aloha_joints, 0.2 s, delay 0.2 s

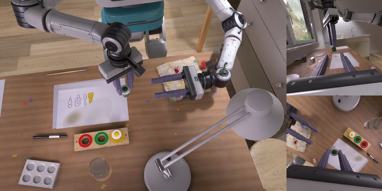R joints 110 23 -97 81 -72 94 33, 501 -100 922, 0 0 -100, 42 -91 0, 35. L joints 45 39 -52 84 -35 57 -88, 500 15 884, 0 -100 0, -100 0 0, 51. Torso joints 228. Base. Camera 924 -100 1629, -47 7 -88, 17 98 -1
[0.793, 0.672, -0.905, 1.458, -0.608, 0.997, -1.529, 0.40, 1.928, 0.396, -1.693, 1.413, -1.250, 1.644, 0.576, 0.28, 0.228, 0.000, 0.000, 0.000]

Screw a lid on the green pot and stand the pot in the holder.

[0.815, 0.588, -0.944, 1.461, -0.657, 0.915, -1.499, 0.40, 1.871, 0.402, -1.608, 1.417, -1.312, 1.693, -0.287, 0.20, 0.228, 0.000, 0.000, 0.000]
